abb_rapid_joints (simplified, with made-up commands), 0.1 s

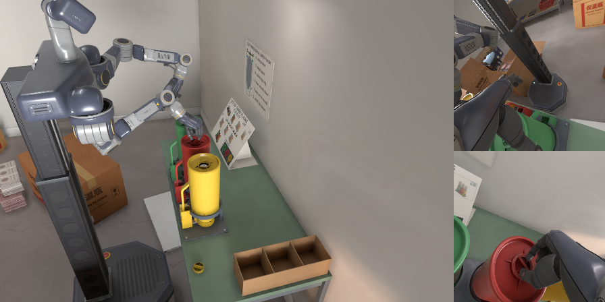R joints -85 52 58 77 -73 -79 48, 462 101 997, 3 -1 -100, 92 -40 3, 9, tips 16 29 125, 16 63 125, 7 44 74, -10 40 66, -22 39 59. L joints 59 92 -102 68 121 -107 -129, 400 376 1050, -4 7 -100, 77 64 1, 96, tips 15 36 106, 21 -130 107, 4 -131 108, -13 -131 105, -31 -125 84. Torso joints 680. Base. Camera 177 -1103 1779, 28 77 -57, 94 -33 2
T_ROB_R: MoveAbsJ [-85.4,51.7,58.2,77.4,-72.6,-79.1,48.1], v10, fine, tool0;
T_ROB_R: g_MoveTo 8.9;
T_ROB_R: Set_thumb [15.8,29.3,124.6];
T_ROB_R: Set_index [15.6,62.9,125.0];
T_ROB_R: Set_middle [6.6,43.6,74.2];
T_ROB_R: Set_ring [-9.8,40.3,66.0];
T_ROB_R: Set_little [-21.5,39.2,59.3];
T_ROB_L: MoveAbsJ [59.5,92.1,-102.3,67.9,120.5,-107.1,-129.5], v10, fine, tool0;
T_ROB_L: g_MoveTo 96.0;
T_ROB_L: Set_thumb [14.8,36.1,106.4];
T_ROB_L: Set_index [21.1,-129.7,106.9];
T_ROB_L: Set_middle [4.1,-130.8,108.1];
T_ROB_L: Set_ring [-12.9,-130.6,104.9];
T_ROB_L: Set_little [-30.7,-124.7,83.7];
Set_torso [680.1];
Set_base [0.0,0.0,0.0];

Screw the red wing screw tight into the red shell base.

T_ROB_R: MoveAbsJ [-86.3,45.9,60.2,89.0,-51.5,-72.6,15.1], v500, fine, tool0;
T_ROB_R: g_MoveTo 9.0;
T_ROB_R: Set_thumb [15.2,29.9,124.6];
T_ROB_R: Set_index [15.5,63.2,125.0];
T_ROB_R: Set_middle [6.5,43.4,73.9];
T_ROB_R: Set_ring [-9.9,40.4,65.7];
T_ROB_R: Set_little [-21.2,39.4,59.1];
T_ROB_L: MoveAbsJ [59.4,92.0,-102.3,67.7,120.5,-107.1,-129.6], v10, fine, tool0;
T_ROB_L: Set_index [21.0,-129.7,106.8];
T_ROB_L: Set_middle [4.4,-130.7,107.5];
T_ROB_L: Set_ring [-12.1,-130.2,105.0];
T_ROB_L: Set_little [-30.7,-124.8,84.2];
Set_base [0.0,0.2,0.0];
